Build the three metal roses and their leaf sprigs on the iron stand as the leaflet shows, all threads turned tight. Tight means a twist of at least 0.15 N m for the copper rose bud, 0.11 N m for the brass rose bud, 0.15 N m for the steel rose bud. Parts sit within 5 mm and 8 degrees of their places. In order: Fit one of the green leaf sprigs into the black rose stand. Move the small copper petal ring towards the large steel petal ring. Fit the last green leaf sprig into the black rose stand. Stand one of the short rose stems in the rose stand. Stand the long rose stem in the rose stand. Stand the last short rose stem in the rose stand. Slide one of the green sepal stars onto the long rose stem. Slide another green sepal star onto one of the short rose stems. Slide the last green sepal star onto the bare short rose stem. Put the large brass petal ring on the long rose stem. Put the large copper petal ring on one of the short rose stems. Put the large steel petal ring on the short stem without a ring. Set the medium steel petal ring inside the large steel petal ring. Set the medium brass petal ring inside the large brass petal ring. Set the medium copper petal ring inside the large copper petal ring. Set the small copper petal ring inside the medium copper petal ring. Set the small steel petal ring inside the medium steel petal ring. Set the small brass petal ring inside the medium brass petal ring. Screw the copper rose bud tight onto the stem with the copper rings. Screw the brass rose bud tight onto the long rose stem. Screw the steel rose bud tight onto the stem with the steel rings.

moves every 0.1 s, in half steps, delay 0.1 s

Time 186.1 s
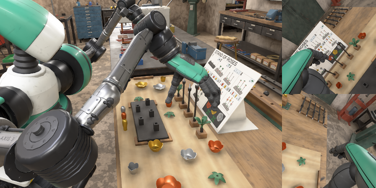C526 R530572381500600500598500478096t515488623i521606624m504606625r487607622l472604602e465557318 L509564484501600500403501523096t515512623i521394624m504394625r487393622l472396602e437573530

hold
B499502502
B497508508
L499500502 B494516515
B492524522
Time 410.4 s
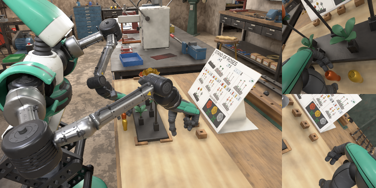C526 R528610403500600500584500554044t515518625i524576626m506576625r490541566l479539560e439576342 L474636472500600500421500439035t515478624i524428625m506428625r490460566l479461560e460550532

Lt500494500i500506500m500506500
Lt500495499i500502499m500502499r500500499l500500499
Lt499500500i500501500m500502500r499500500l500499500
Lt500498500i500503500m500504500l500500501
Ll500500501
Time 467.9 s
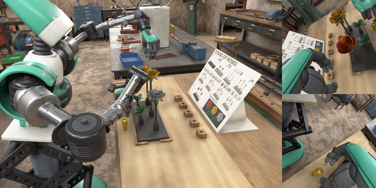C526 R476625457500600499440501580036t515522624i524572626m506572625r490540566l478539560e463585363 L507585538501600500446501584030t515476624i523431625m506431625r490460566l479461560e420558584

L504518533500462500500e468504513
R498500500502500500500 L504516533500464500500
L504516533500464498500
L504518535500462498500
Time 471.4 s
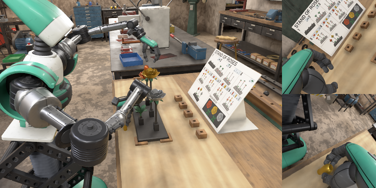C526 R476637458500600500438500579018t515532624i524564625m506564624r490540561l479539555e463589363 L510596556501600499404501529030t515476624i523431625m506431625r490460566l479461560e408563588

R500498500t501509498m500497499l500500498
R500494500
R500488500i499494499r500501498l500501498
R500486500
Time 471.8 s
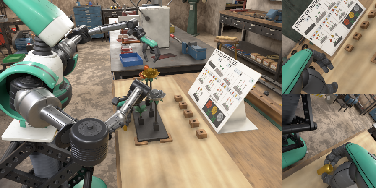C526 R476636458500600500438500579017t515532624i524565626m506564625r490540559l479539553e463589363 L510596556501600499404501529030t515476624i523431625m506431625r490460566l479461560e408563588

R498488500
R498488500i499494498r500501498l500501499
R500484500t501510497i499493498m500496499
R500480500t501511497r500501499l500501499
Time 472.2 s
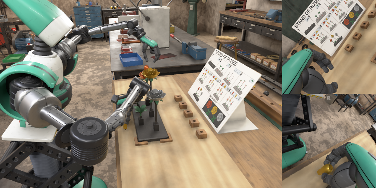C526 R476634458500600500438500579017t515532624i524564626m506564625r490541557l478541551e463588363 L510596556501600499404501529030t515476624i523431625m506431625r490460566l479461560e408563588

R500472500t502513496i499492497m500495498r499502499
R500464500500498500500
R500456502t502514496i499491498m500494498
R499450506498496500500i499491498
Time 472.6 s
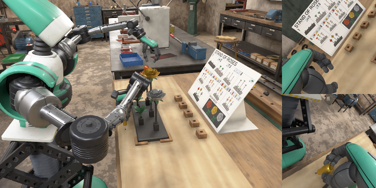C526 R476628458500600500438500578017t515532624i524564625m506563625r490543556l478542551e464586364 L510596556501600499404501529030t515476624i523431625m506431625r490460566l479461560e408563588

R499440510498494500500
R500432514500494500500e518470520
R504424521500494500500e521466526
R507418527500492500500e528466539
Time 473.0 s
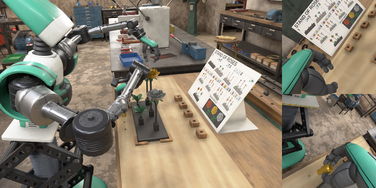C526 R476615460501600499435501576016t515532624i524564626m506563625r489543556l478542551e467580368 L510596556501600499404501529030t515476624i523431625m506431625r490460566l479461560e408563588

R510412535500490500500e531464548
R516406540500490500500e534460560
R521404545500492500500e531456566
R527406545500492500500e527454569
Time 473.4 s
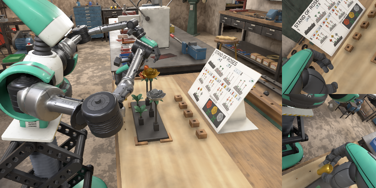C526 R479597468501600499430501572016t515532624i524564626m506563625r489543556l478542551e474572380 L510596556501600499404501529030t515476624i523431625m506431625r490460566l479461560e408563588

R534408542500490500500e520450571
R542410537500490500500
R549416532500492500500
R554426524500492498500
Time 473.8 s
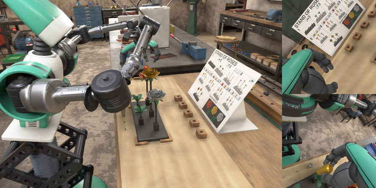C526 R486578476500600499426501567016t515532624i524564626m506563625r489543556l478542551e477562395 L510596556501600499404501529030t515476624i523431625m506431625r490460566l479461560e408563588

R555438514500492498500
R556448506500494498500
R554462500500494498500
R553474494500494498500
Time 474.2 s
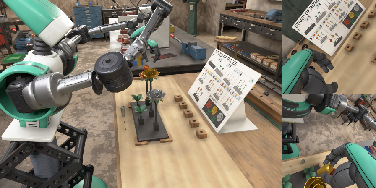C526 R498566479500600499422500563016t515532624i524564626m506563625r489543556l478542551e477555408 L510596556501600499404501529030t515476624i523431625m506431625r490460566l479461560e408563588

R545494491e494474534
R533514490498496500500e492484513
R519520490e498494502
R509512495500498498500 L500498500
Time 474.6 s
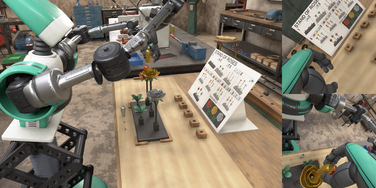C526 R506566478500600499420501560016t515532624i524564626m506563625r489543556l478542551e476552413 L510596556501600499404501529030t515476624i523431625m506431625r490460566l479461560e408563588

hold
hold
hold
R500514502t503514496
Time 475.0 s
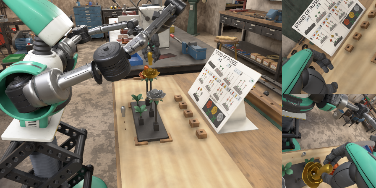C526 R507567477501600499420501560016t515532624i524564626m506563625r489543556l478542551e476552413 L510596556501600499404501529030t515476624i523431625m506431625r490460566l479461560e408563588

R498528502
R498534500
R500530500
R500524500
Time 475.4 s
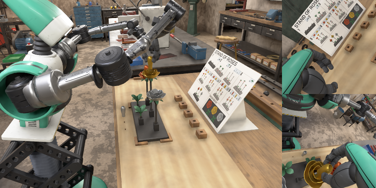C526 R507573478501600499420501560016t516532624i524564626m506563625r489543556l478542551e477556410 L510596556501600499404501529030t515476624i523431625m506431625r490460566l479461560e408563588

R498518500
R498516500
R500514500
R500508500
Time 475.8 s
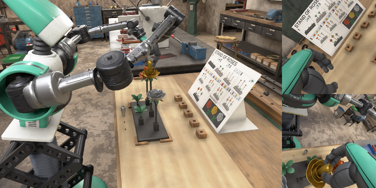C526 R507577478501600499420501560016t516532624i524564626m506563625r489543556l478542551e477558409 L510596556501600499404501529030t515476624i523431625m506431625r490460566l479461560e408563588

hold
hold
R496500500500506500500
R492502499500518500500e499500470
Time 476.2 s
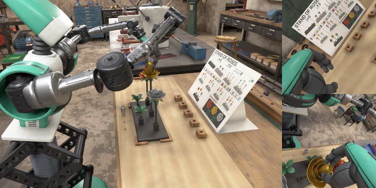C526 R506578478501600499421501561016t516532624i524564626m506563625r489543556l478542551e478558408 L510596556501600499404501529030t515476624i523431625m506431625r490460566l479461560e408563588

R494502499500550500500e495500435
R498502498500582500500
R500502498502600500500
R500502498502604500500e474488407
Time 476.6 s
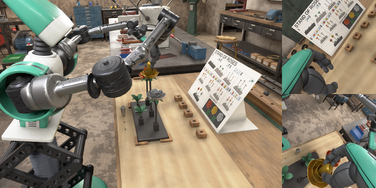C526 R506578478501600498459502591016t516532624i524564626m506563625r489543556l478542551e476558392 L510596556501600499404501529030t515476624i523431625m506431625r490460566l479461560e408563588

R500502500502604500500
R500502500502604500500
R500502500502604500500e467458454
R500502500502604500500
